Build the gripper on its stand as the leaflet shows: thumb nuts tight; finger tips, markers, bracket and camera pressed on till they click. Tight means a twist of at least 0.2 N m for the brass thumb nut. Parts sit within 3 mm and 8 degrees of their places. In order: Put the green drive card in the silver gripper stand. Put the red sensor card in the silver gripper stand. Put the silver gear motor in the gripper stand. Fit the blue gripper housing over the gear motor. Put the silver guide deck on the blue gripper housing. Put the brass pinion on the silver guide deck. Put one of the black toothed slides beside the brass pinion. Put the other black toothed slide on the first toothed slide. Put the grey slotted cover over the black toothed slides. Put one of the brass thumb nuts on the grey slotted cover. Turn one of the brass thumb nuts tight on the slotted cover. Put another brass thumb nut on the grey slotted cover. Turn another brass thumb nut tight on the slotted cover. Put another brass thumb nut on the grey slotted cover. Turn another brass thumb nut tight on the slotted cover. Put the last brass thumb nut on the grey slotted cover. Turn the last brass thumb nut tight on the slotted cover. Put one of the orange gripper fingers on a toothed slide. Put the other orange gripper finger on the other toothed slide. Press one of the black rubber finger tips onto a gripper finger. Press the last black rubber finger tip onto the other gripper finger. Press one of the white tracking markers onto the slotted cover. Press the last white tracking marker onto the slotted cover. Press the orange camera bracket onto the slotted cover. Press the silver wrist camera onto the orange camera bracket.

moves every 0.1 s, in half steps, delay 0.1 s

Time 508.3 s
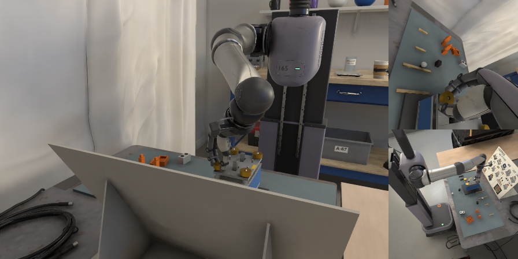C518 R515570397500600500457500590020t513523605i521555605m505556606r491537547e523505447

hold
hold
R500498500500500500500r500499502
Rt500499500r500499504
Ri499501500r500499504e509486496
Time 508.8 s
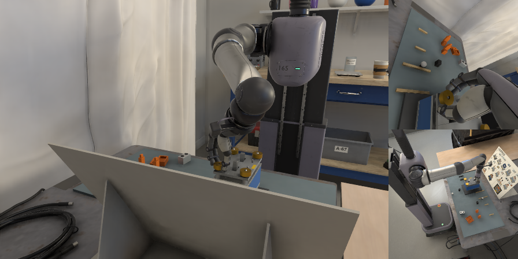C518 R515570397500600500456500590027t513520605i521559605m505560606r491536547e524505447

Rr500499505e511476494
Rr500499504e516472493
Rr501499504e518472493
Re524472495
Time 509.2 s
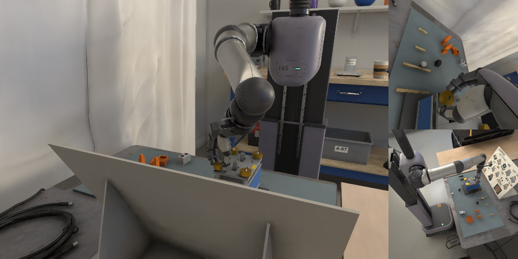C518 R515570397500600500456500590028t513519605i520559605m505560606r491535553e525502446

R502496502500498500500
R502488502500478500500
R500480502500454500500e516424499
R500472500500420500500
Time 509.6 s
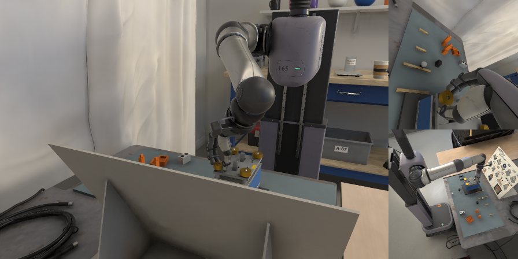C518 R515569397500600500453500588028t513519605i520560605m505560606r492534555e526500446

R500470502500392500500
R501476504500374500500
R501486504500366500500
R503494505500366500500
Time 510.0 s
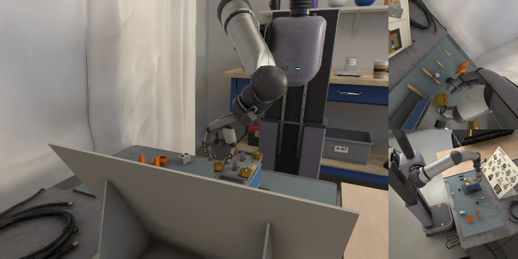C518 R515565397500600500412500548028t513519605i520560605m505560606r492534555e526481449

R505498503500364500500
R505500503500364500500e465440550
R503500505502364498500
R503498505502364498500
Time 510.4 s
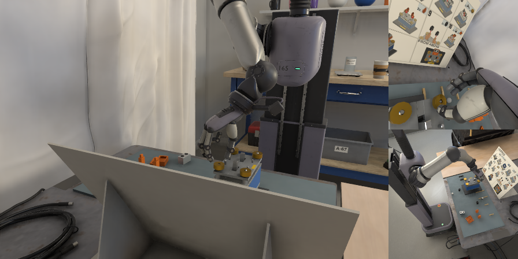C518 R515564397499600500405499467028t513519605i520560605m505560606r492534555e520468457

R504498503500364498500
R504500503500366500500
R502500502500366500500
R500500502500364500500
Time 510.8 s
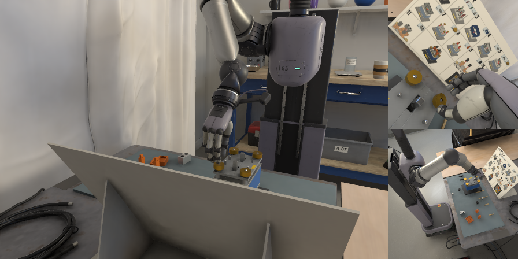C518 R515564397500600500460500408028t513519605i520560605m505560606r492534555e511464466

R498500500500364498500
R498508500500364498500
R498518500500368500500e490558469
R498524502500386500500e495566462
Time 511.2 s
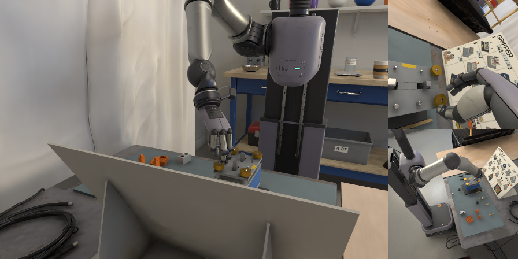C518 R515565397500600500541500409028t513519605i520560605m505560606r492534555e506467468

R500526502500410500500e501562464
R502518502500446498500
R504508503500474498500
hold
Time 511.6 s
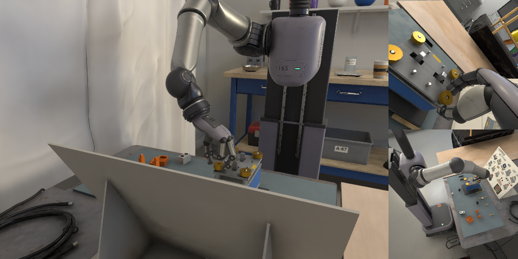C518 R515569397500600500585500447028t513519605i520560605m505560606r492534555e506478462

R504498501
hold
Rt500504500i500497500m500496500
Rt500505500i500495500m500494500
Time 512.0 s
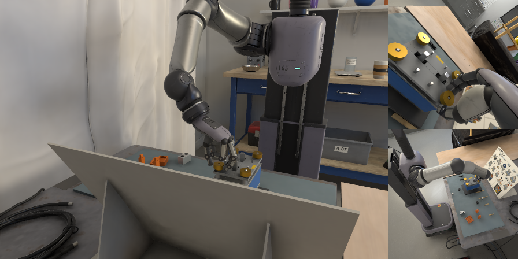C518 R515570398500600500587500450028t513519605i520560605m505560606r492534555e506479462

Rt500505500
Rt500505500m500499500
Rt500502499m500497498
Rt501509498i500495499m500494498r500500499
Rt501515495i499492497m499491496r500500497
Rt501516494i499491497m499490496
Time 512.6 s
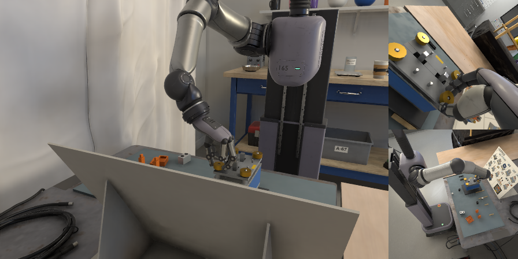C518 R515570397500600500587500450021t513524605i520556606m505557605r492534555e506479462

R502498502500502502500t501517494i499491497
R502498500500520502500m500491497r500500498
R502496500500544500500t502516495r500500498
R502496500500578500500t502513496i498492498m500492498
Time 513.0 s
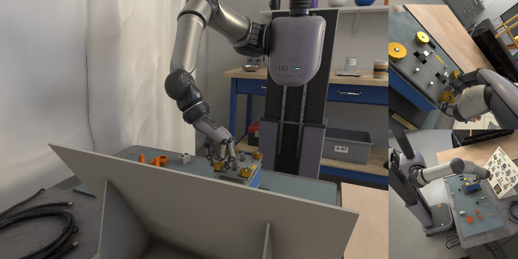C518 R515570398500600500585500447018t513525604i521555605m505555605r492534552e506478462

R504496501500604500500t501511497i498493498m500494498r500500498
R504498501500622500500t501512497r499500498
R504498501500628500500t501514496i498492498m500494498
R502498502500630502500t502517495m500493498r500501498e491492514
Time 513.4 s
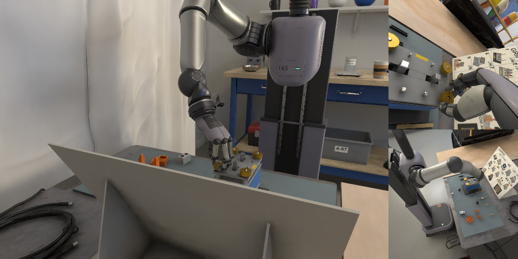C518 R515570397501600500544500410018t512524604i520555605m505554605r492534549e504471467

R502498502500632502500i499492498
R502498502502632502500t503518494m500493497
R502498500500632500500r500501499
R502498500500630502500
